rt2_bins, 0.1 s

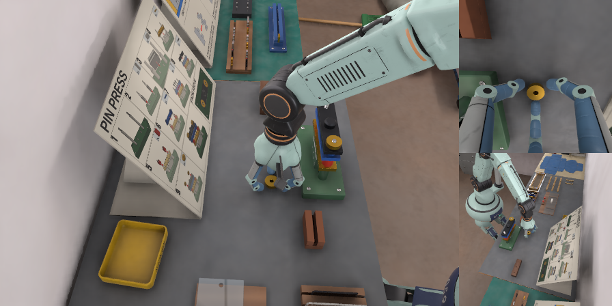R 453 -58 17, 1 1 -100, 99 -15 1, 42, tips 0 -29 146, 25 15 146, -25 14 146. Base. Camera 356 408 689, 25 -58 -78, -92 -39 0

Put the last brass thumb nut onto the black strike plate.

0 128 128 128 128 128 128 190 128 126 128 130 130 128 126 130 128 128 128 128
